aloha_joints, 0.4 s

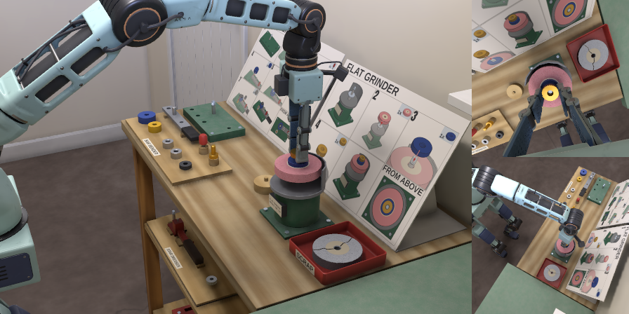R joints 13 49 26 61 -20 74 -161, 661 -3 179, 0 0 -100, -16 -99 0, 31. Torso joints 359. Base. Camera 47 -1066 798, 36 81 -46, 91 -41 -2
[0.232, 0.858, 0.450, 1.065, -0.347, 1.283, -2.802, 0.23, 0.359, 0.000, 0.000, 0.000]

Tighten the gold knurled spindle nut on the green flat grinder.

[0.152, 0.836, 0.288, 1.063, -0.217, 1.266, -2.037, 0.16, 0.359, 0.000, 0.000, 0.000]
